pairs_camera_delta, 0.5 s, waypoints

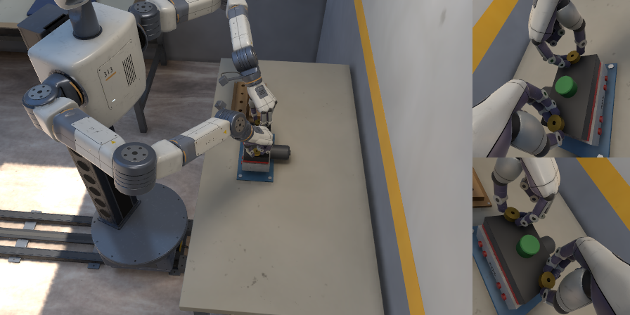R 67 -21 1357, -1 64 77, 89 -35 30, 18, tips 13 30 124, 23 64 125, 6 62 125, -10 41 57, -22 41 52. L 79 -123 1441, 0 63 78, -60 -62 50, 19, tips 15 -28 124, 23 -63 125, 6 -61 125, -10 -43 56, -22 -42 51. Base. Camera 1144, 0 -63 -77

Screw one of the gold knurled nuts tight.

R: position x=+1 y=-3 z=+1 rotation rx=+0.2 ry=+27.8 rz=+33.4 grip=-15 thumb thumb_x=+5 thumb_y=+13 thumb_z=-3 index index_x=+0 index_y=-4 index_z=-1 middle middle_x=+0 middle_y=-4 middle_z=-2 ring ring_x=-1 ring_y=+2 ring_z=-2 little little_x=+0 little_y=+1 little_z=-1 | L: position x=-1 y=+1 z=+1 rotation rx=-0.1 ry=+27.1 rz=+33.6 grip=-15 thumb thumb_x=+1 thumb_y=-12 thumb_z=-3 index index_x=-1 index_y=+6 index_z=-1 middle middle_x=+0 middle_y=+6 middle_z=-3 ring ring_x=+0 ring_y=+1 ring_z=+0 little little_x=+0 little_y=+0 little_z=+0 | base forward=+0 left=+0 turn_left=+0.0
